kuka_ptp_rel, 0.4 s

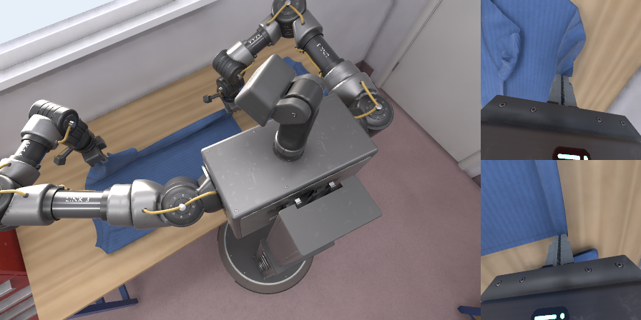R joints 100 1 -111 108 -70 -8 -79, 463 -16 84, 19 2 -98, 98 10 19, 3. L joints 122 70 -124 116 -80 5 49, 422 481 153, 6 1 -100, 99 10 6, 3. Torso joints 715. Base. Camera -152 202 1021, 38 -16 -91, -43 -90 -2

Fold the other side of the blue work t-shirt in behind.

R: PTP_REL {A1 0.44, A2 -1.50, A3 -1.48, A4 6.12, A5 0.06, A6 -4.51, A7 7.32}
L: PTP_REL {A1 1.48, A2 6.62, A3 0.57, A4 10.17, A5 -2.64, A6 -3.05, A7 4.22}
L: GRIP(3.2)
SET_torso({t1 0.8})
